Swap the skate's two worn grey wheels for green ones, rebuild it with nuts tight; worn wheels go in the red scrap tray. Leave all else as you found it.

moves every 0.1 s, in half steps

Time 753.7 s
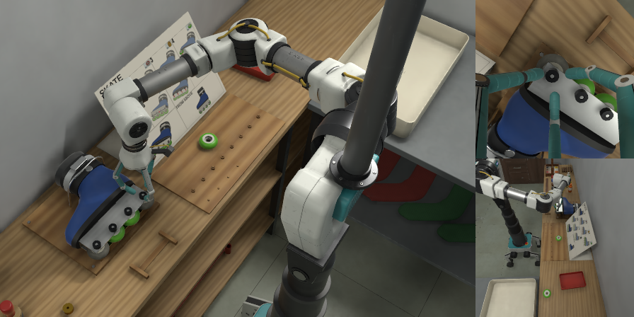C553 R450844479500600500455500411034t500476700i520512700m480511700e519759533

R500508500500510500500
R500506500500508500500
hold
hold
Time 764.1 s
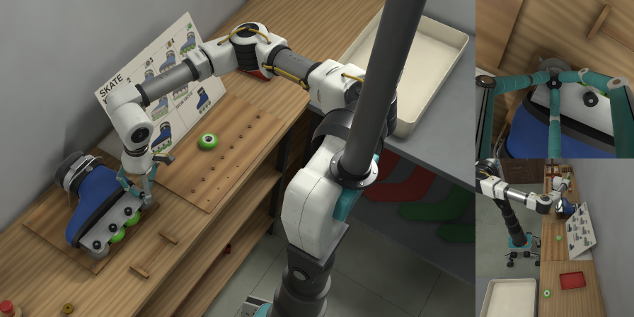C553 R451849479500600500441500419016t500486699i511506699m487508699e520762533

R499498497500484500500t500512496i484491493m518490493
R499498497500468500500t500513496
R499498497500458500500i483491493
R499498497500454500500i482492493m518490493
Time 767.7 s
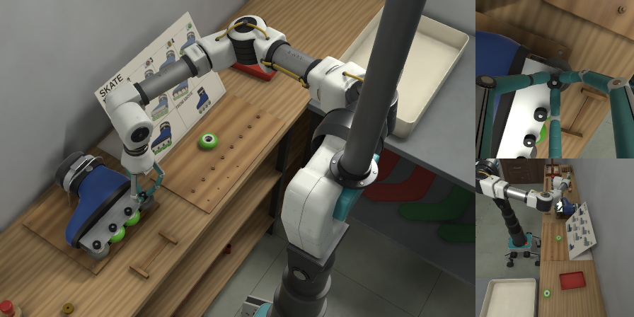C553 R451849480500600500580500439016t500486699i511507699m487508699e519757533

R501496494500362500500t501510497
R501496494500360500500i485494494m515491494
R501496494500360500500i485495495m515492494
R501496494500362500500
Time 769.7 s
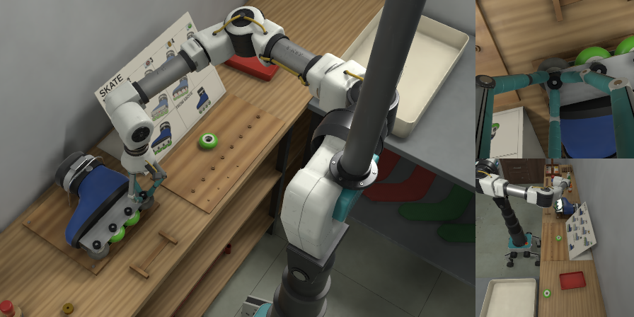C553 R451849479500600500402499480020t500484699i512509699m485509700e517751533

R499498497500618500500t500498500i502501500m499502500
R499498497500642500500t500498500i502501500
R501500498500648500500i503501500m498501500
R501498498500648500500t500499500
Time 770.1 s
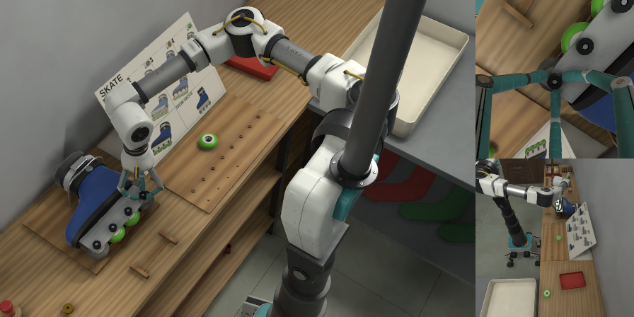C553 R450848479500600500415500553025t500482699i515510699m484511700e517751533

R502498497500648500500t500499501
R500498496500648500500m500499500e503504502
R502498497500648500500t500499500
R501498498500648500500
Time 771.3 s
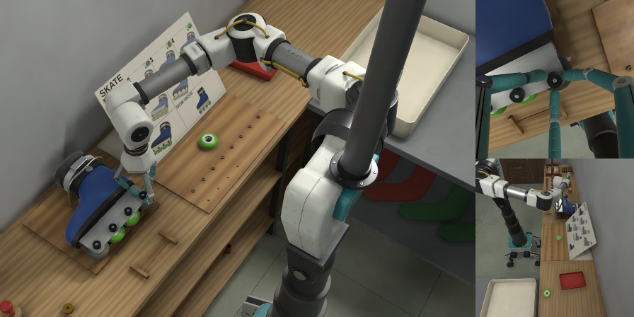C553 R451848479500600500600500491027t500480699i517511699m483510700e518756534

R499498497500648500500
R501498498500648500500
R501498498500648500500
R501498498500650500500
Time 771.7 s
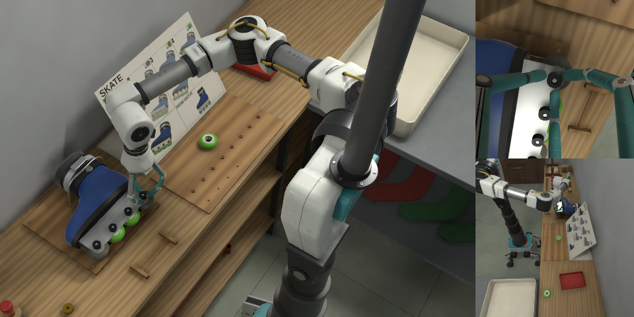C553 R450848479499600500556500417027t500480699i517511699m483510700e519758534

R501498498501650498500
R499498497500648500500t500502500i498498500m503498500
R502498497500648500500t500504500i496497500m505497500e503512499
R502498497500640500500t500504500i496497500m505497499
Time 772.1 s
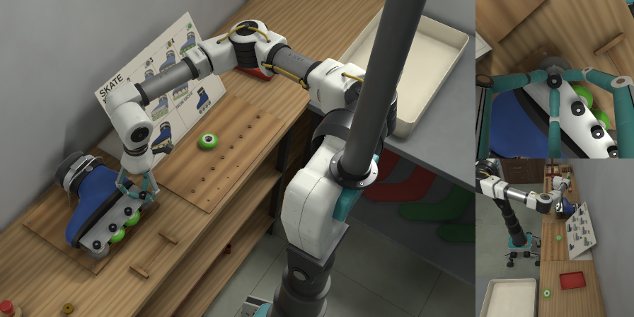C553 R450849479500600500470500405022t500482699i515509699m486508700e520761533

R501496498500600500500t500504500i496497500m505497499
R501498498t500499500i496497500m501499499
R501498498500516500500t500502499i497499499m503498499
Rt500506498i492497497m508495497
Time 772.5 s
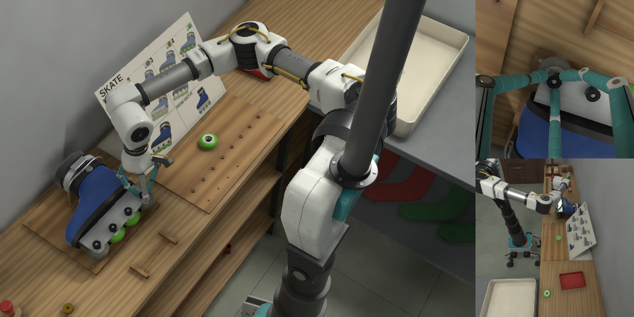C553 R451848479500600500432500426019t500483699i513507700m486509700e520762533

Rt500507498i492496497m509494497
Rt500507498i491495496m510493496
Ri490495496m511493496
R499498497500474500500
R499498497500426500500
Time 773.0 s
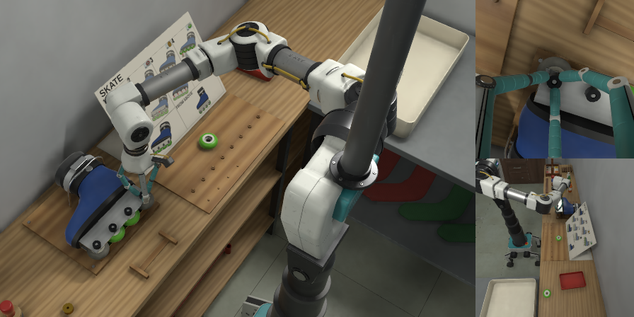C553 R451848479500600500434500424017t500485699i512506699m487508700e520762533

R499498497500382500500t500507498m511494496
R500498496500360500500
R500498496502354501500i490494496m512495496
R500498496502352501500t500509497i489493495m514494495
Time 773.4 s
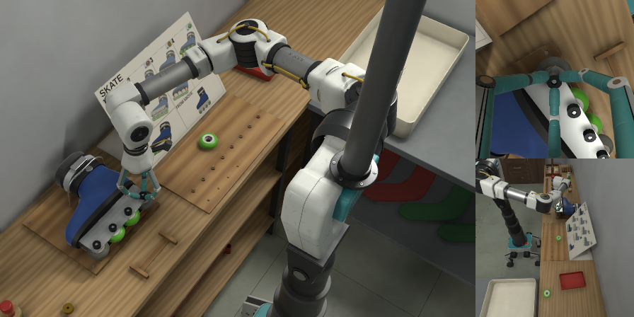C553 R451848479500600500504500400017t500484699i512507699m487507699e520760534

R500498496502350501500t500510497i487492495m515494495e496480502
R500498496500350500500i486492495
R500498496500352500500i486493495
R500498496500352500500
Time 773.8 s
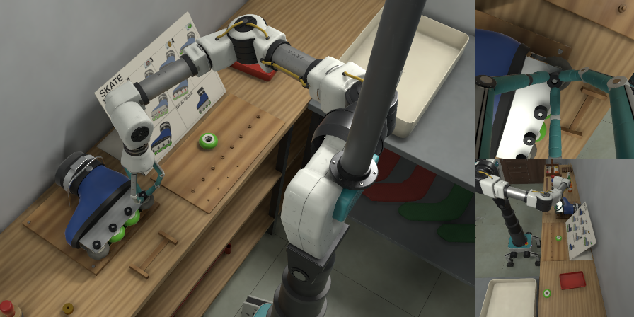C553 R451848479500600500580500441016t500485699i513506699m488508699e519757534

R500498496500352500500
R500498496502350501500
R500498496502350501500
R500498496502350501500
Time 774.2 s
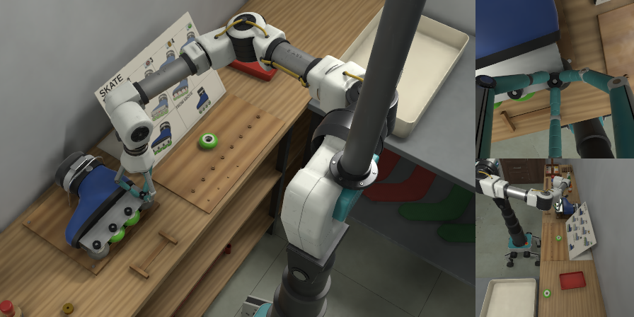C553 R450848479500600500597500525016t500485699i513507699m488508699e518755534

R502498497500352500500
R502498497500352500500
R501498498500352500500
R499498497500352500500e499484502
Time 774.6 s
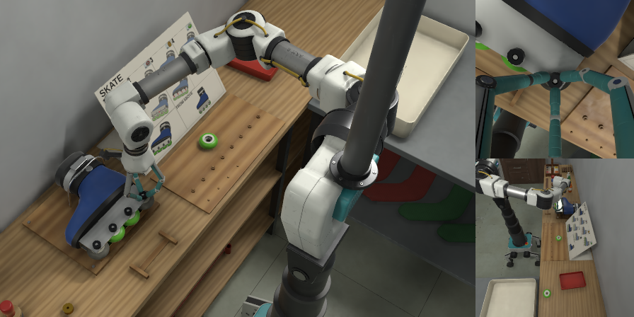C553 R451848479500600500541500591016t500486699i513508699m488507699e518754534

R499498497500352500500
R500498496502352501500i487491495m515494494
R500498496502350501500i487490494m516494494
R500498496500350500500
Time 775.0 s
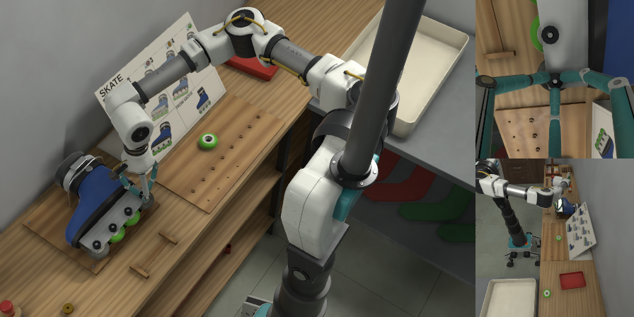C553 R451848479499600500455500589016t500486699i512508699m488508699e517751533

R499498497500350500500
R499498497500352500500
R500498496500352500500t500504499i494495498m508497498
R500498496500352500500t500501500i500501500m500501500
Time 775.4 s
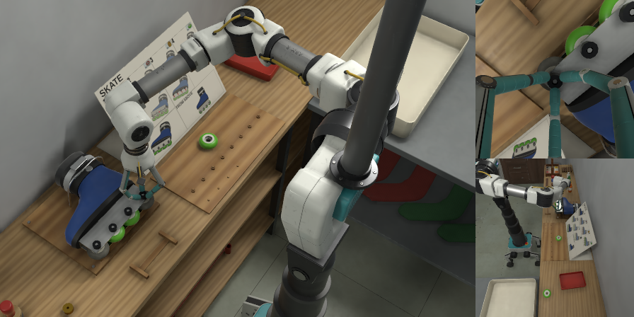C553 R451848480500600500402500521016t500485699i512508699m487507700e517751533

R500498496500404500500t500499500i501501500m499501500
R500498496500500500500t500499500i502500500m500501500
R499498497500586500500t500498500i502501500m500501500
R501498498500632500500t500497500i503501500m499501500
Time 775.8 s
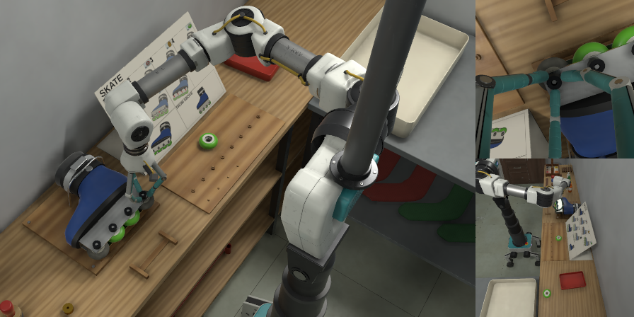C553 R450848479500600499400500501021t500483699i514509699m485510700e517751533

R501498498500646500500i502501500m499500499e502502501
R501498498500648500500t500499500i502501500m498501499
R501498498500650500500
R501498498500648500500t500499500m499500500
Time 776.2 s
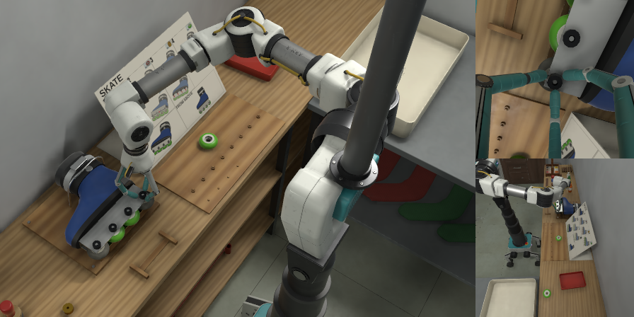C553 R450848479500600500437500578026t500481699i517510700m483510699e517751533

R501498498500648500500
R501498498500648500500
R500498496500650500500
R502498497500650500500
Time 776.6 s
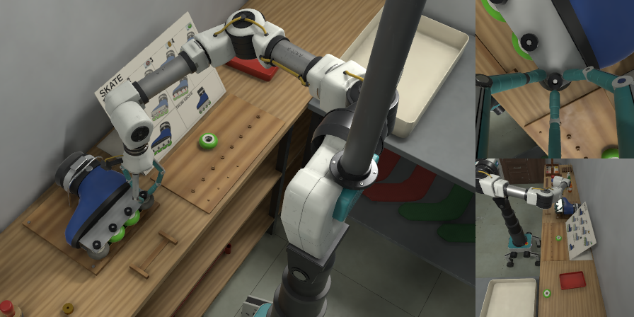C553 R451848479500600500521500598027t500480699i517510700m483510699e518753533

R500498496500648500500e503506502
R501498498500648500500
R499498497500648500500
R499498497500648500500
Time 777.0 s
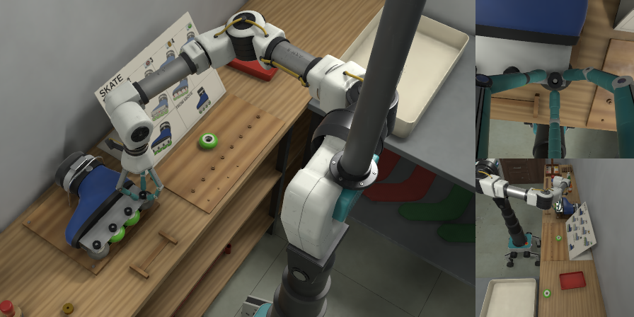C553 R451848479500600500589500545027t500480699i517510700m483510699e518754534

R501498498500648500500
R501498498500648500500
R501498498500648500500
R502498497500648500500e503510499
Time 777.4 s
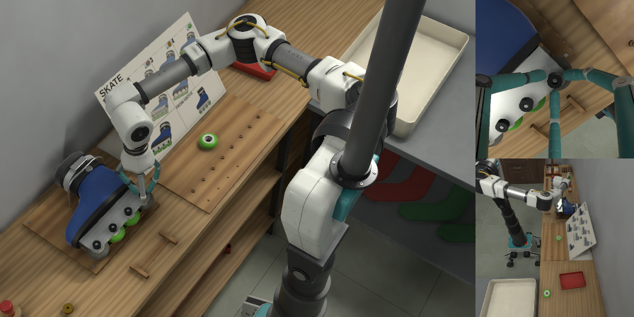C553 R450848479500600500591500459027t500480699i517510700m483510699e519757534

R502498497500650500500
R499498497500650500500
R499498497500648500500
R501498498500648500500
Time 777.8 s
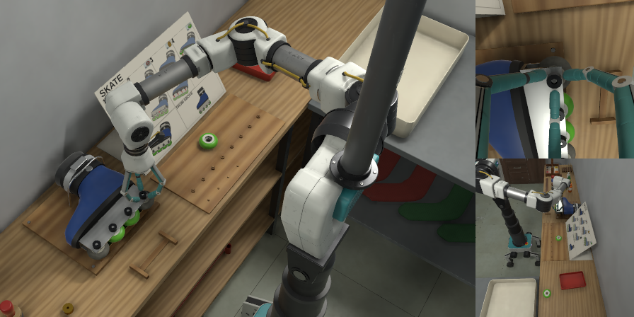C553 R451848479500600500525500403027t500480699i517510700m483510699e519759534

R501498498500648500500t500504500i496497500m504498500e504512500
R501498498500648500500
R499498497500622500500t500504500i496497500m504498500
R500498496500574500500t500504500i495497500m504497500
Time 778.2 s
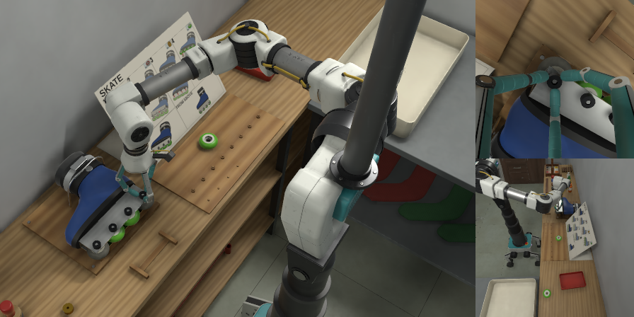C553 R450848479500600500443500418020t500484699i514508700m486509700e520761533

R502498497500532500500t500501500i498499500m501499500
R502498497t500505498i494497497m506496497
Rt500509497i489494495m511493495
Rt500511496i486493494m514491494
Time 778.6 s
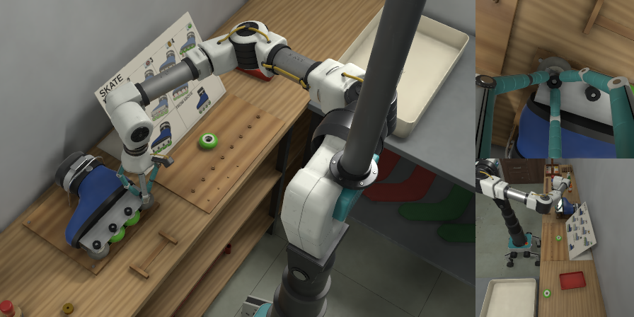C553 R451848479500600500432500427017t500485699i512507699m487508699e520762533

R502498497500472500500i487493495
R502498497500426500500m513491495
R499496497500382500500
R499496497500360500500i489491495m514492495
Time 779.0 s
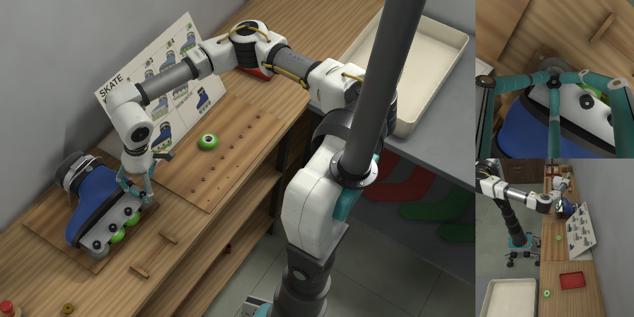C553 R451848479500600500461500408016t500485699i510508699m486507699e520761533

R499496497500354500500
R499496497502352501500
R499496497502352501500e496480502
R499496497502350501500
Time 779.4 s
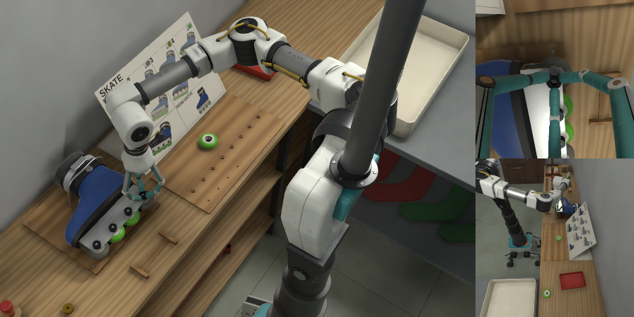C553 R451848480500600500547500412016t500485699i511507699m487507699e519758534

R499496497500350500500i490490496
R500496496500352500500
R500498496500352500500
R500498496500352500500
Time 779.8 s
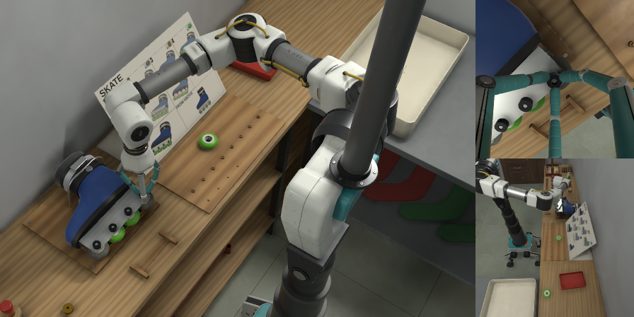C553 R451848480500600500598500481016t500485699i512507699m488508699e519756534

R500498496502350501500
R500496496502350501500i488490495m512493495
R500496496500352500500
R500498496500352500500
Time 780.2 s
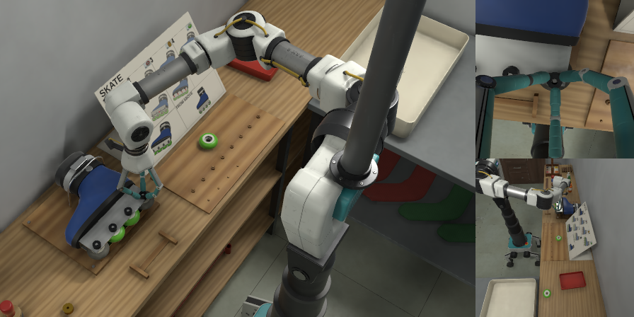C553 R451848480500600500576500565016t500485699i512507700m488508699e518754533

R500498496500352500500
R500496496500350500500e499486502
R500496496500350500500
R500498496500352500500
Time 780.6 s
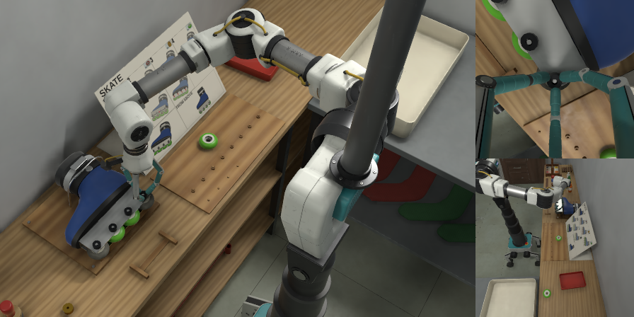C553 R450848480500600500497500600016t500486699i512507699m488508699e517752533

R500498496500352500500
R502496497500352500500
R502496497500352500500
R502498497500352500500
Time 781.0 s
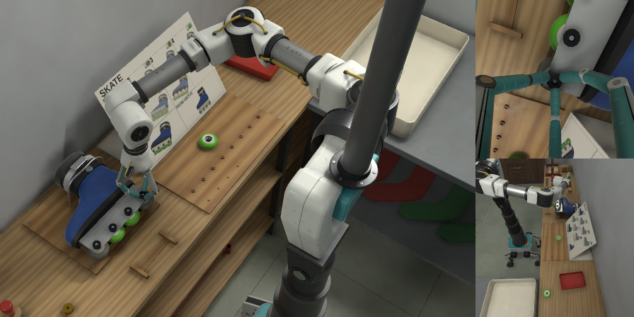C553 R450848480500600500421500561016t500486698i512507699m488508699e517751533

R502498497500350500500t500505499i494494498m506496498
R502498497500350500500t500499500i500500501m500500501
R502498497502404501500i501500500m499500500
R502498497502500501500t500498500i502500500m499501500e498498499
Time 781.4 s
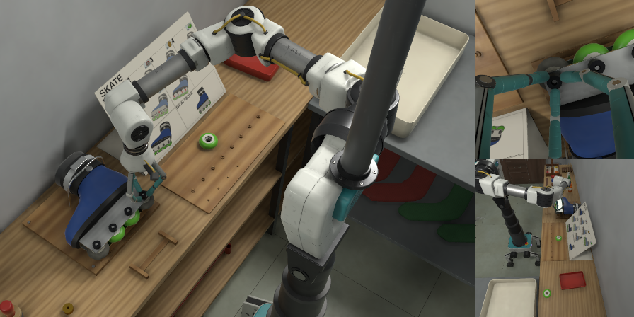C553 R451848479500600499402500482019t500484699i513509700m486509700e517750533

R501498498500586500500t500498500i502500499m499501499e498498499
R499498497500632500500t500498500i502501499m499501499
R501498498498646499500t500499500
R501498498500648500500
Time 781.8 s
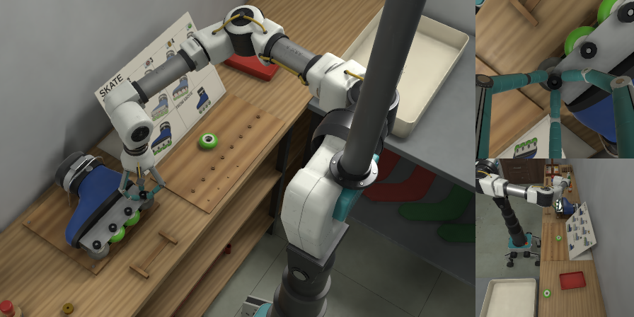C553 R451848479500600500410500543023t500482699i515509699m485510699e517750533

R501498498500650500500t500499500i502501500m499500500
R499498497500650500500
R499498497500648500500t500499501m499500501
R501498498500648500500t500499501
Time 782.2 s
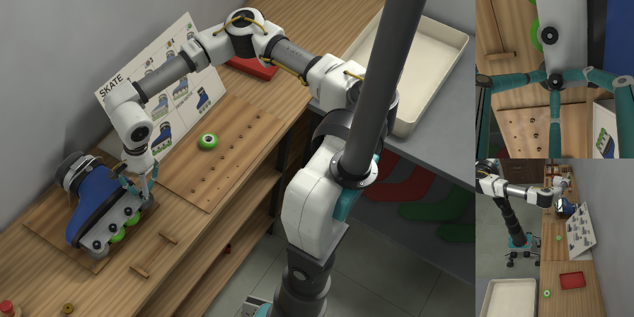C553 R450848479500600500477500597026t500481699i517510699m484510699e517752533

R501498498500648500500
R502498497500648500500e503506502
R500498496500648500500
R499496497500648500500
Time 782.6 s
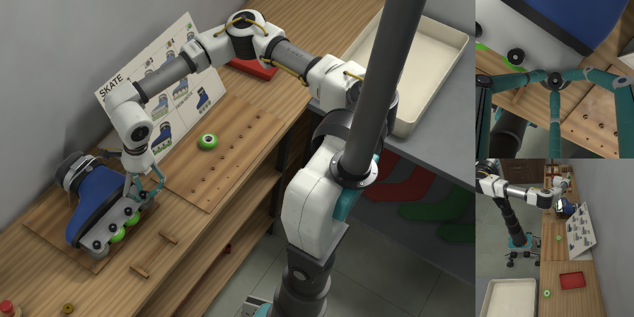C553 R451848479500600500561500579027t500480700i517510699m483510700e518753534

R499498497500648500500
R501498498500650500500
R502498497500650500500
R502498497500648500500
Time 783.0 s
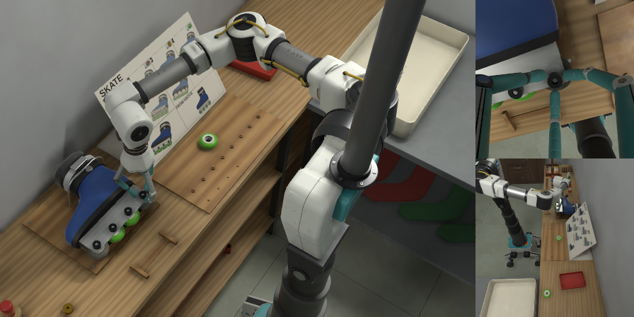C553 R451848479500600500600500502027t500480700i517510699m483510700e518755534

R501498498500648500500e503506502
R501498498500648500500
R501498498500648500500
R499498497500648500500
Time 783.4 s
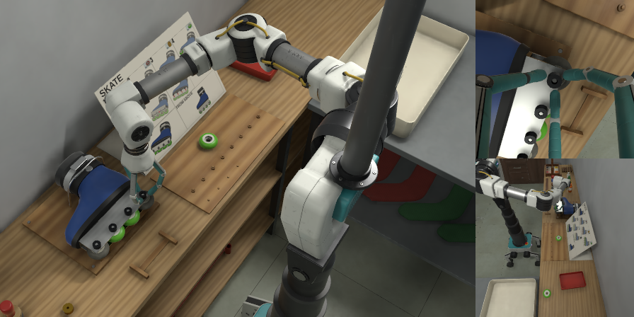C553 R451848479499600500564500424027t500480700i517510699m483510700e519757534

R499498497500648500500
R499498497500650500500
R502498497498650499500t500506500i496498501m505497500
R502498497498648499500
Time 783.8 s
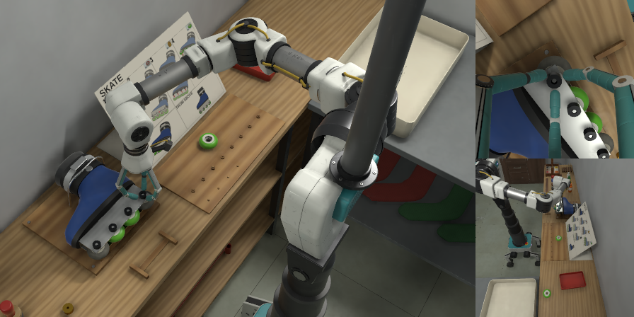C553 R450848479499600500481500402024t500482700i516510699m484510700e520760534

R501498498500622500500t500506500i496497500m505497500
R500498496500574500500t500500499i495496499m501499499
R500498496t500503499i497498499m503497499
Rt500508497i492497497m507494497
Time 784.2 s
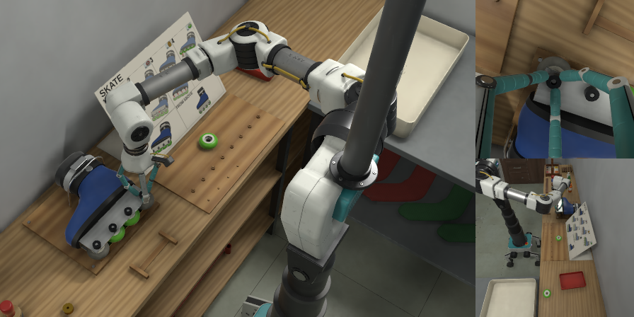C553 R451848479500600500433499426018t500484700i513507700m487509700e520762533

Rt500513496i488495495m513491495
Rt500514496i486493495m515490494
R501498498500474500500t500513496m514489494
R499498497500426500500i487492495e497486501
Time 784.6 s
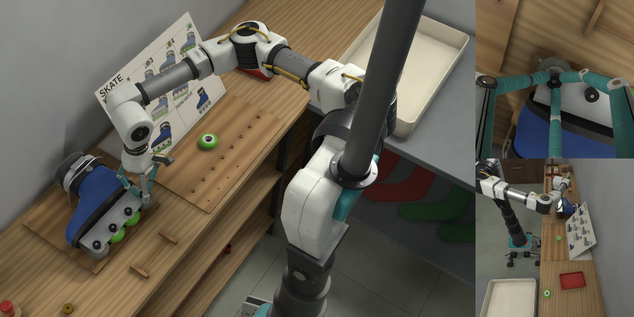C553 R451848479500600500438499421016t500486699i511508699m488508700e520762534

R499496497500384500500
R499496497502360501500
R499498497502354501500
R499498497502352501500
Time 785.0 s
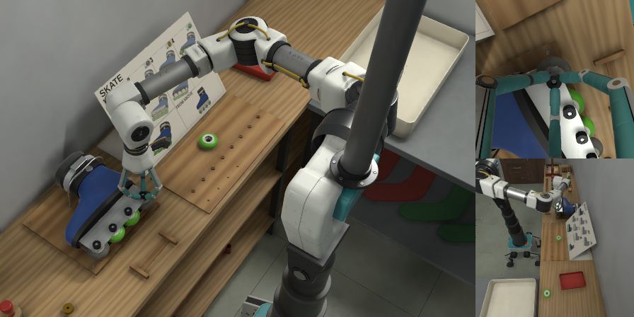C553 R451848479500600500515500401016t500486699i511508699m487508700e519759534

R499496497500350500500
R499496497500350500500t500512496i488490495
R500496496500350500500
R499498495502352501500
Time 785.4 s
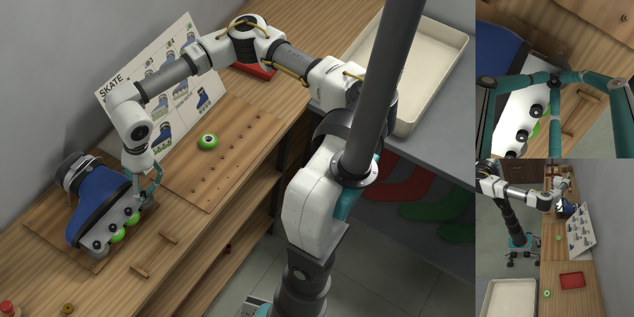C553 R451848480500600500587500450016t500485699i511507699m488508700e519757534

R499496495502352501500
R500496496500352500500
R500496496500352500500e497486501
R500498496500350500500
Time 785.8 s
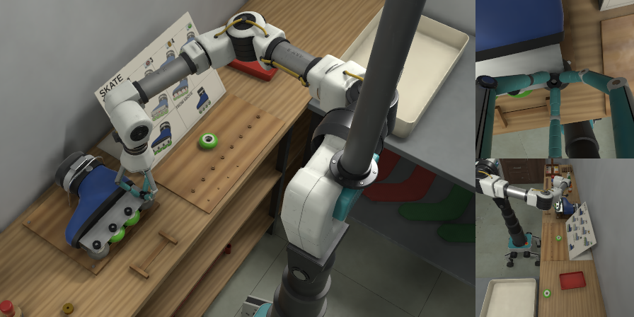C553 R450848480500600500593500535016t500486699i511507699m488508700e518755533

R501498494500350500500
R501498494500350500500
R501496494500352500500
R501496494500352500500
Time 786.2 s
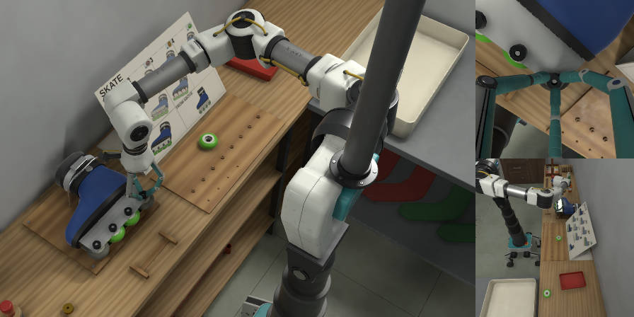C553 R450848480500600500531500595016t500486699i512508700m488508700e517753533

R503496495500352500500
R503498495500352500500
R503498495500350500500
R502498497500350500500
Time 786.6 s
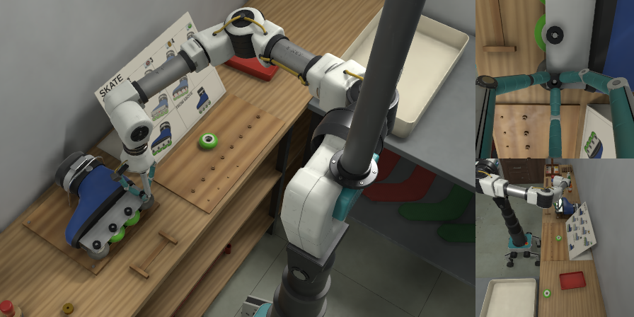C553 R450848479500600500445500584016t500486699i511508700m488508700e517752533

R502496497500350500500e499490502
R502496497500352500500
R502496497500352500500t500506498i494495497m507494497
R502498497500352500500t500501500i500500501m501500500
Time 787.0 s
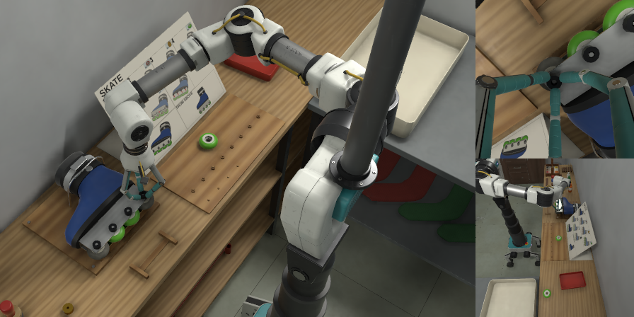C553 R450848479500600499400500510017t500485699i511508699m487508700e517750533

R502498497500404500500t500499500i501500500m500501500
R501498498500500500500t500498500i502500500m499501500
R501498498500586500500i502501499
R501498498501632498500t500498500i502501500m498501500
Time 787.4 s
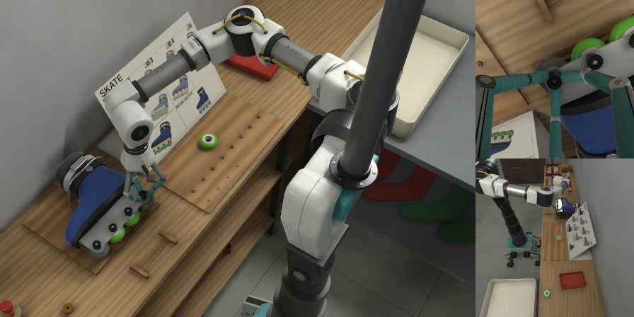C553 R450848479500600499401500511021t500483699i514509699m485510700e517750534

R501498498501646498500t500497500i503502500m497501500e502500501
R501498498500648500500t500498500
R499498497500650500500t500499500i502501500
R501498498500648500500
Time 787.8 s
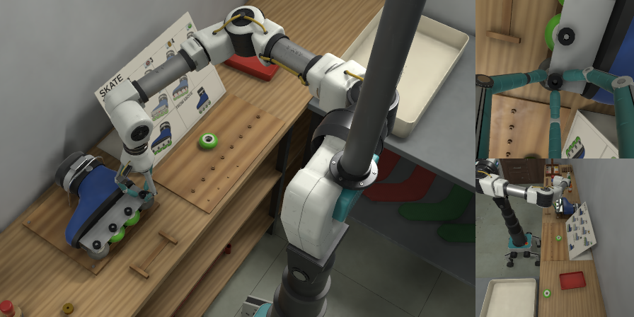C553 R451848479500600500446500584027t500481700i516511700m483511700e517751533

R501498498500648500500t500499500
R501498498500648500500i501499500m500499499
R500498496500648500500
R500498496500650500500
